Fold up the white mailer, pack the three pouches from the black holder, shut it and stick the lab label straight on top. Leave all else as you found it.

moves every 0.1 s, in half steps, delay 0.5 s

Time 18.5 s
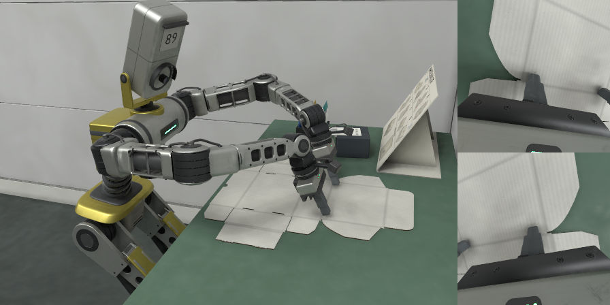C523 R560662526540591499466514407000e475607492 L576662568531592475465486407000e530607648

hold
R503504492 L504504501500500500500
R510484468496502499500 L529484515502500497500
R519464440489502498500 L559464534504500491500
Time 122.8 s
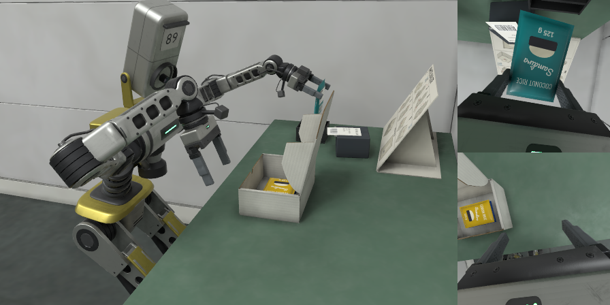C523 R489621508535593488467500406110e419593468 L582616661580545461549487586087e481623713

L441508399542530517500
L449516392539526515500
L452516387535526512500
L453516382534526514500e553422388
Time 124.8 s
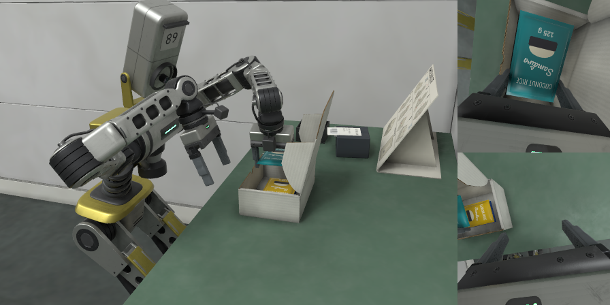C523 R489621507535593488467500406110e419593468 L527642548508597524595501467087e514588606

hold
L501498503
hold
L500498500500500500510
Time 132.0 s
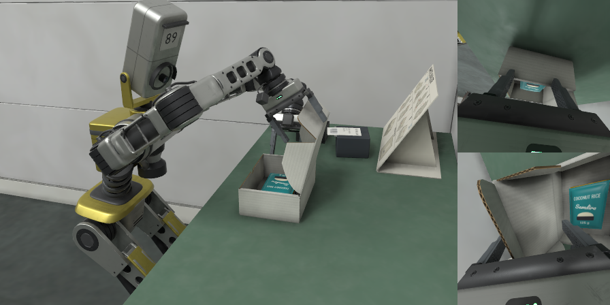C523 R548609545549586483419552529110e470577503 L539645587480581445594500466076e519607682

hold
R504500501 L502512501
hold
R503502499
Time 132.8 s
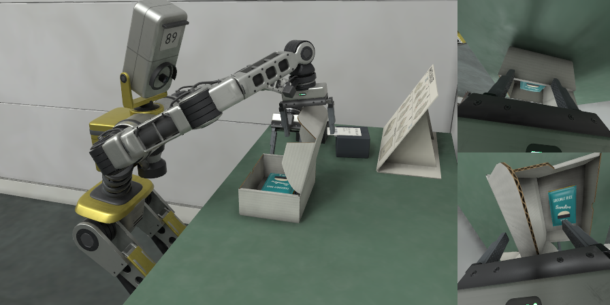C523 R550612544514599496407515533110e480582519 L539645587480581445594500466076e519607682

R405502536510500528500e473474476
R400512536513500538500e478480482
R407522533517500546500e488492489
R444534522518500549500e512518501
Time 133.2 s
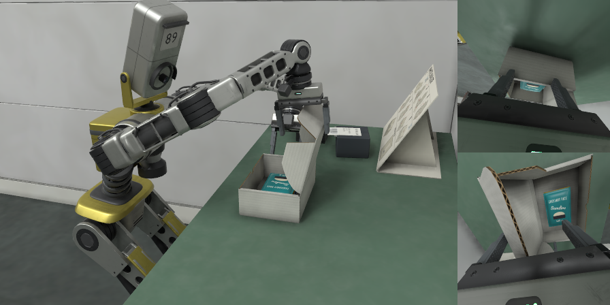C523 R542611547510599497406511533110e478581515 L539645587480581445594500466076e519607682

R483542507515500542500e531538512
R509546497
R522544493501500503488
R516536494494500484500 L499512497
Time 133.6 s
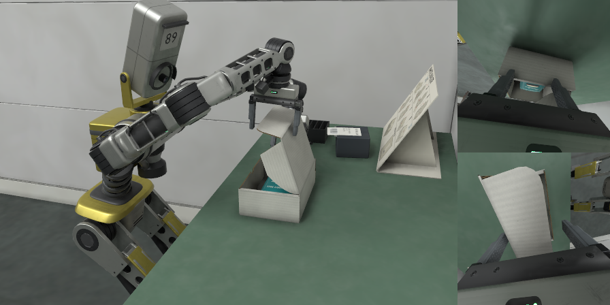C523 R524612553488599504406488533110e474577511 L539646587480581445594500466076e519607682

R507526497490500472491
R502518497488500468500
R505518496488500468490
R507518497490500469500
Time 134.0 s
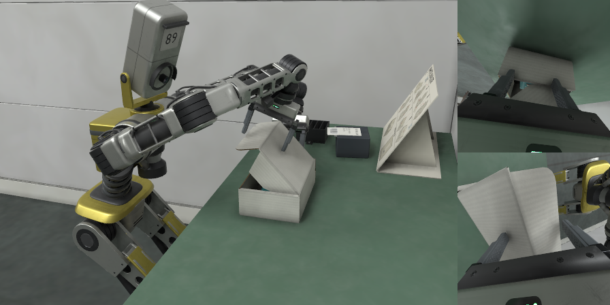C523 R520620555467594512412465531109e478582512 L539646587480581445594500466076e519607682

R509516497490500472490
R511514495490500472500
R511512495489500473491e480480491
R511512498491500474500 L500512500
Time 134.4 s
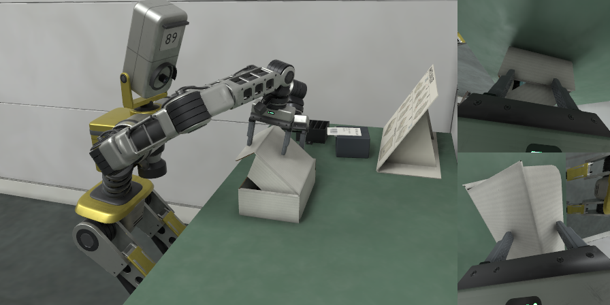C523 R522626554489599504406489533079e473580506 L539646587480581445594500467076e519607682

R511512498492500477500
R508508498495500487500
R506506499497500493500
R497520501496502485500
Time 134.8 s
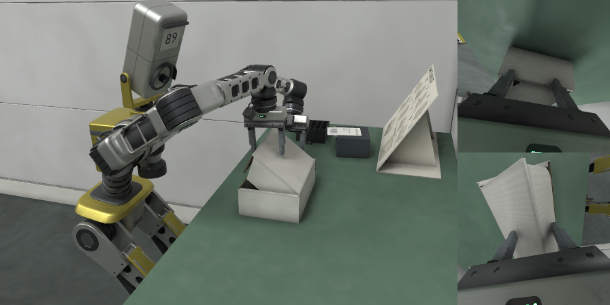C523 R523629554508600497406509533061e469578503 L539646587480581445594500467076e519607682

R491534503492502477500
R485538504494500484500
R485536504499500497503
R487536505508500523500
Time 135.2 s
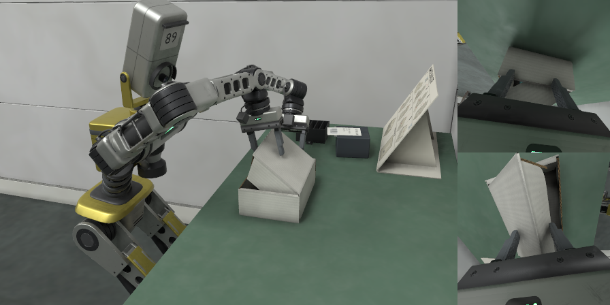C523 R524630554522597492408523532061e467575502 L539646587480581445594500467076e519607682

R488534504516500547497
R489536502519500554500 L498510499
R492534502518500549500 L498510496
R494524501512500532500 L498510496
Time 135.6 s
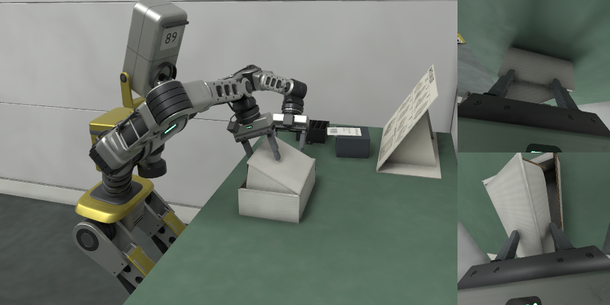C523 R521637555533594489412535532065e465574501 L539646587480581445594500466076e519607682

hold
R497506501503500507500
hold
hold
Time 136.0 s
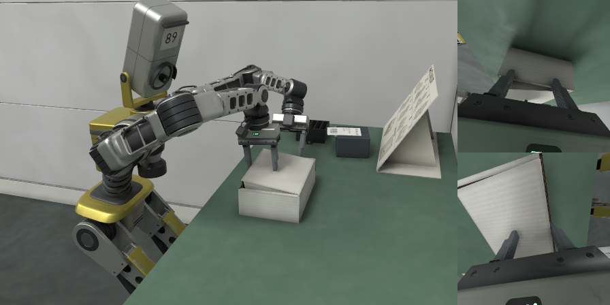C523 R519642555505600499406505534065e470580500 L539646587481581445594500467075e519607682

R494468488499488502500e487484498 L502476508503498495497
R489436473498474496500e472472488 L505446518505496489491
R483434454496454488500 L506440523506494480500
R477458435493434483500 L506458523510492475494
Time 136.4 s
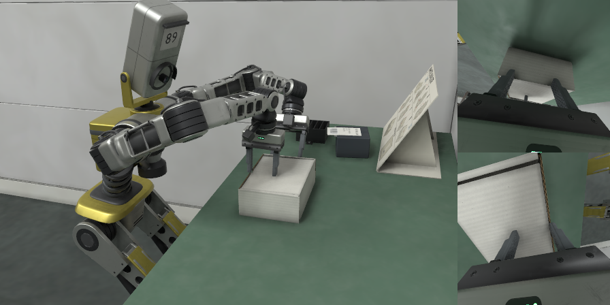C523 R519644556496600502406495534063e473584501 L539646587480581445594500467075e519607682

R475470427491426482500 L505468521512490472500
R475468427491426482500 L504468519510490471493e481472514
R475468427492426480500 L505470521509490472500
R475470427492426480497e426524439 L505470521509490472493
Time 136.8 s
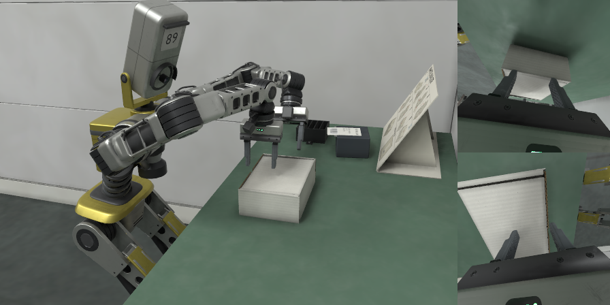C523 R517636551498600501402498520062e470581499 L540638590486584447595496468066e518604683

R475470427491426482500e422528444 L505470521510490471500
R475470427491426482500e422534451 L505468521510490471494
R473470426491426482500 L505470521511490474500
R476472432493432483500 L505472518510492475500
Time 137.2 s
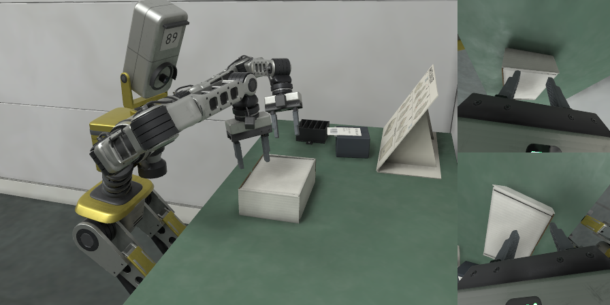C523 R511628536514599498407512465062e457582486 L541631594508588453594477474053e514599686

R485484458495458489500 L502482511507494483500
hold
L502502501500500500500
R502502501499500502500
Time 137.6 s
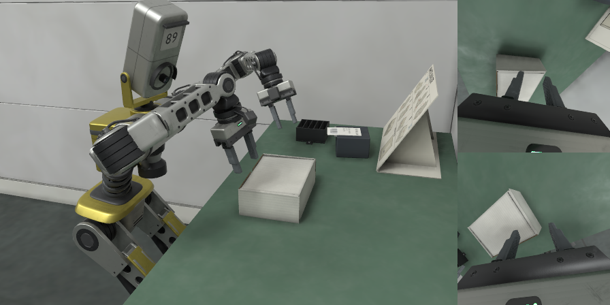C523 R506621519529596504443521420059e440589473 L542624599531587462589459479040e510595688

R498500499 L499500497
R498500499
R502500501 L499500502
B495500509
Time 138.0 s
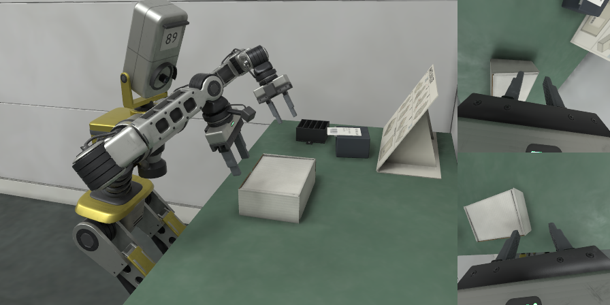C523 R503618512534594510467522408059e430595468 L543621601541585467585451481040e509592688

B487499525
B479499541
L499500502 B473499554
R501500503 L501500503 B469499562
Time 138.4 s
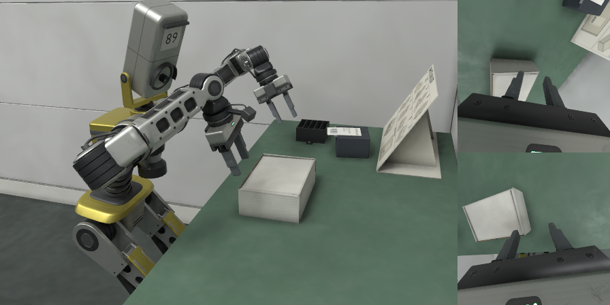C523 R503618512533594510467521408059e430595468 L543621601541585466585451480040e509592688

B467498564
B469498561
B473498553
B480499541
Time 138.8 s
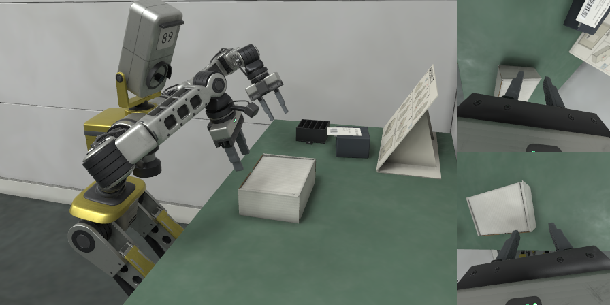C523 R504618521532594513475521405059e435595471 L536621614544585470587451488040e497592696

B488500525
R501502498
R501502496 L502502497
hold
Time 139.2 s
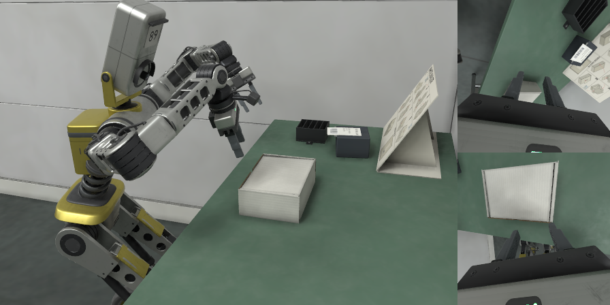C523 R503618541529594518494521402059e445595478 L516621638549585479587451505040e463593711

hold
hold
hold
hold
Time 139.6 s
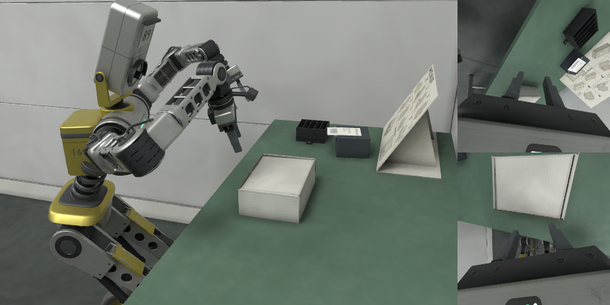C523 R502618548528594520500521402059e449595482 L509621645550585482587451511040e447593716

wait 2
L548506497502504489497
L595510495508506478500
L613514495509506477500
L613512495508508474495e539506476
L613510495508508474500e538504473
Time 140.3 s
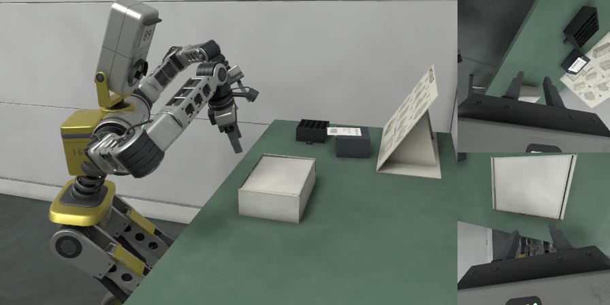C523 R502618547528594520500521402059e448595482 L509621645550585482587451510040e448592716

L613512495508508474500e539508471
L613512495509508472500e540512470
L613512495508508471496e543516466
L613512495507508473500e543518462
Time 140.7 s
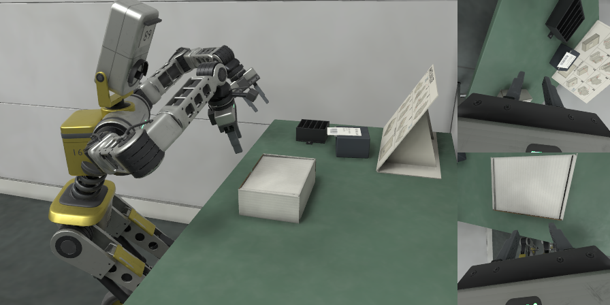C523 R502618547528594520500521402059e448595482 L529623644560578484579439504032e454593712

L604512497507506476500
L564506498506504485500
hold
hold
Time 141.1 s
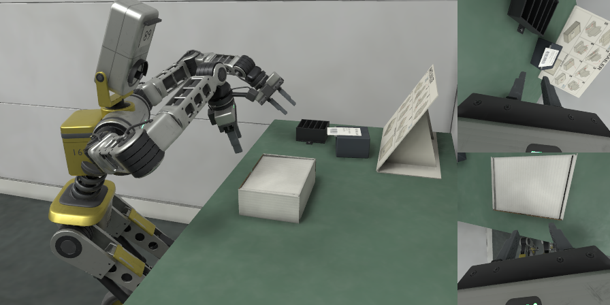C523 R502618547528594520500521402059e448595482 L554625643573566484566425495028e463595705

L500500500
hold
hold
L519534496495500482500
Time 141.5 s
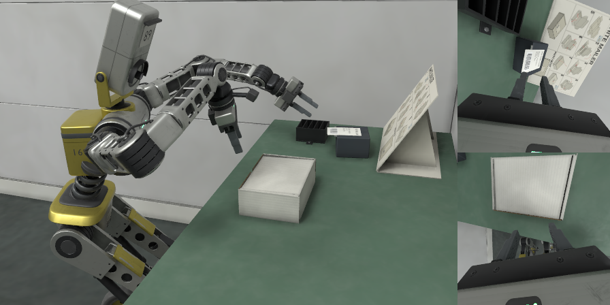C523 R502618547528594520500521402059e448595482 L571628642581557484555417489028e472598698

L537568492492498465500
L544580489492500463500
L542566485493502464500
L541544487495500475500
L538520490498500489485
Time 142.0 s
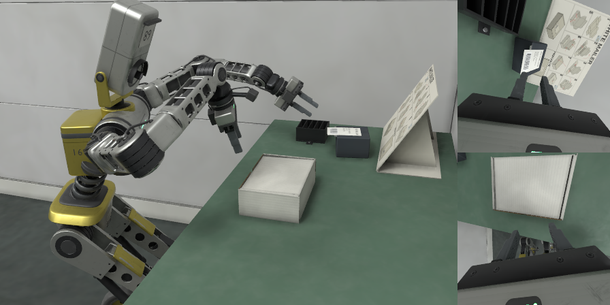C523 R502618547528594520500521402059e448595482 L571627642581556484555417489028e472598698

L526504494
L510502500500500500487
L502500501
hold
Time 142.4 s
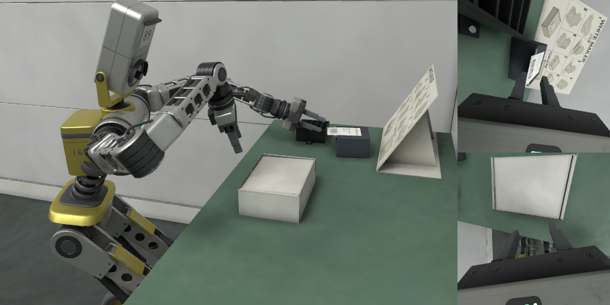C523 R502618547528594520500521402059e448595482 L580642640593532482532405493028e475615697

hold
hold
hold
L499494502
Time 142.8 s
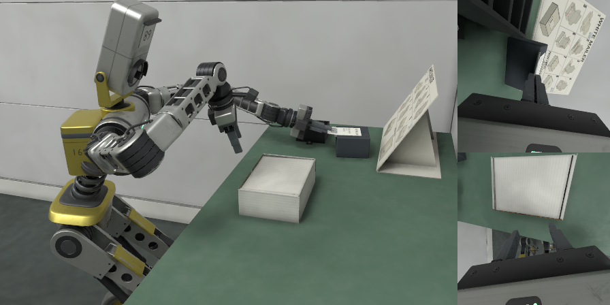C523 R502618547528594520500521402059e448595482 L586644638594527481526404495000e478619693

L499478502
L497460501
L494454501501500503500
L494450501501500506500e494448501
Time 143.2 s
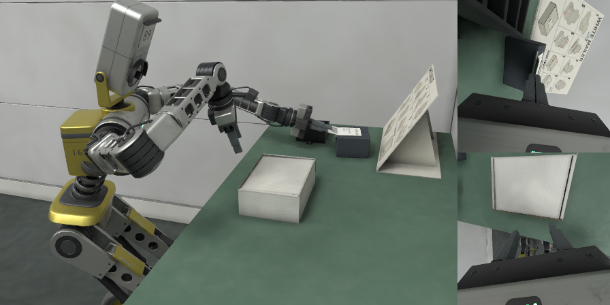C523 R502618547528594520500521402059e448595482 L586644638595527481526404495000e478619693

L493446503502500508500e494442498
L493444500502500508500
L494450501502500508500
L497468501
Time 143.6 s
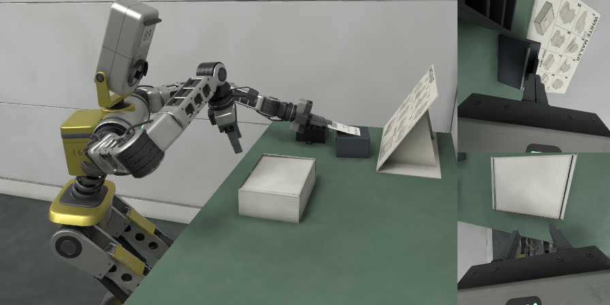C523 R502618547528594520500521402059e448595482 L585638638594528481527404495000e478616694

hold
hold
hold
hold
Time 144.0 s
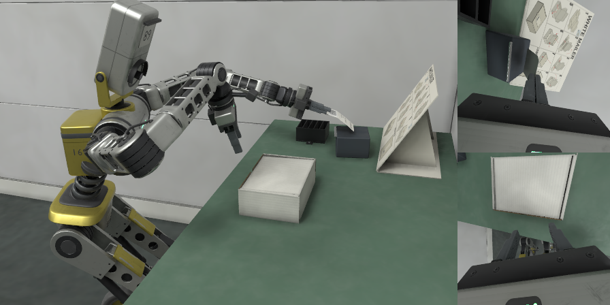C523 R502618547528594520500521402059e448595482 L584625639592534481533406493000e476603693

R500500476500506500500 L469498467500502500500
R501500452500514500500 L438496431500504500500
R501500442500516500500 L427492416502504501500
R503500443500516500500 L430494418501504503500
